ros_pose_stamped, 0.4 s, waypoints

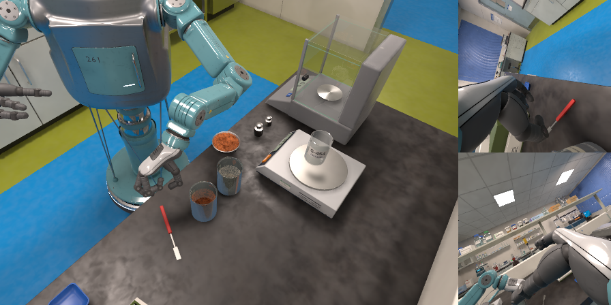R 495 -78 306, 9 99 -10, 93 -5 37, 96, tips 15 -12 123, 21 106 124, 4 106 125. L 636 184 110, 40 13 -91, -33 94 -1, 21, tips 16 -22 106, 17 -72 108, 6 -44 74. Camera 1074 281 780, -64 10 -76, 11 99 4
right_pose: {position: {x: 0.4950, y: -0.0779, z: 0.3058}, orientation: {x: -0.443, y: -0.596, z: -0.573, w: 0.347}}
right_gripper: {position: 0.0960}
right_thumb: {thumb_x: 0.0150, thumb_y: -0.0120, thumb_z: 0.1231}
right_index: {index_x: 0.0212, index_y: 0.1056, index_z: 0.1243}
right_middle: {middle_x: 0.0040, middle_y: 0.1063, middle_z: 0.1253}
left_pose: {position: {x: 0.6365, y: 0.1844, z: 0.1096}, orientation: {x: -0.167, y: 0.962, z: 0.031, w: 0.212}}
left_gripper: {position: 0.0212}
left_thumb: {thumb_x: 0.0164, thumb_y: -0.0216, thumb_z: 0.1063}
left_index: {index_x: 0.0167, index_y: -0.0719, index_z: 0.1077}
left_middle: {middle_x: 0.0062, middle_y: -0.0438, middle_z: 0.0745}

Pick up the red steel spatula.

right_pose: {position: {x: 0.4950, y: -0.0781, z: 0.3058}, orientation: {x: -0.443, y: -0.596, z: -0.573, w: 0.347}}
left_pose: {position: {x: 0.6426, y: 0.1752, z: 0.0119}, orientation: {x: -0.150, y: 0.965, z: 0.032, w: 0.215}}
left_gripper: {position: 0.0210}
left_thumb: {thumb_x: 0.0162, thumb_y: -0.0211, thumb_z: 0.1060}
left_index: {index_x: 0.0164, index_y: -0.0719, index_z: 0.1080}
left_middle: {middle_x: 0.0063, middle_y: -0.0438, middle_z: 0.0746}
